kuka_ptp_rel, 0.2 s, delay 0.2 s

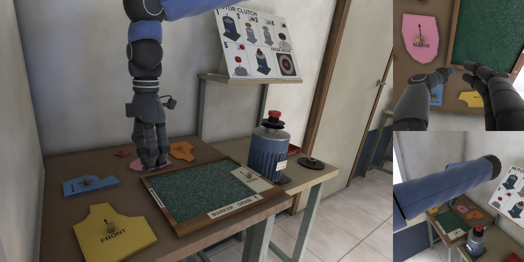R joints 98 21 -114 93 -69 7 -6, 784 -47 76, -3 0 -100, -98 21 3, 18, tips 0 -21 177, 15 20 178, -15 19 178. Torso joints 725. Camera 383 280 337, 57 -75 -32, -78 -62 6

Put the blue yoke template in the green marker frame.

PTP_REL {A1 0.14, A2 -5.42, A3 -1.83, A4 -7.65, A5 1.06, A6 3.37, A7 -9.62}
GRIP(17.9)
SET_torso({t1 -1.0})
